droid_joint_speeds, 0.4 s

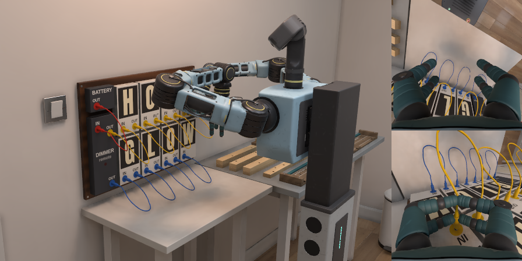R joints 109 32 -107 80 128 -65 -50, 552 -56 261, 3 50 -87, 0 87 50, 0, tips 19 -4 106, 19 6 107, -19 10 106, -19 -10 106. L joints 109 35 -85 127 109 -94 29, 316 67 279, 5 1 -100, -43 90 -1, 70, tips 19 43 129, 19 -43 129, -19 -43 129, -19 43 129. Torso joints 704. Base. Camera -667 1423 741, 61 -75 -27, -78 -63 1

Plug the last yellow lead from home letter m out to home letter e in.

[0.00, -0.10, -0.05, -0.18, 0.04, 0.03, -0.09, 1.00, 0.000, 0.000, 0.000, 0.000, 0.000, 0.000, 0.000, 0.000, 0.000, 0.000, 0.000, 0.000, -0.01, 0.00, -0.01, -0.03, 0.00, -0.01, -0.03, 0.38, 0.000, 0.000, 0.000, 0.000, 0.000, 0.000, 0.000, 0.000, 0.000, 0.000, 0.000, 0.000, -0.003, -0.001, 0.000, 0.000]
